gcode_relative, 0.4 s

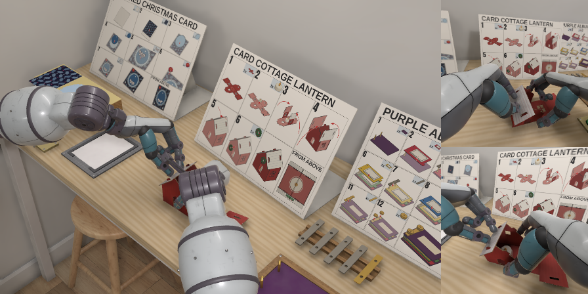R 784 -13 54, -6 53 -85, 100 10 -2, 56, tips 22 6 154, 21 110 155, 9 54 92. L 778 60 97, 7 -57 -82, -99 -13 1, 2, tips 21 -42 153, 24 -75 155, 9 -54 93. Base. Camera 150 -786 1006, 53 57 -63, 73 -68 0

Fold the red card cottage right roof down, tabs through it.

T1 G91 G1 X4.2 Y-43.3 Z19.8 A-4.2 B-0.6 C-1.1 S42.2
T1 M100 (thumb) 0.1 9.1 -0.5
T1 M100 (index) 0.0 -8.8 0.0
T2 G91 G1 X0.0 Y0.0 Z0.0 A0.0 B0.0 C0.0 S1.9
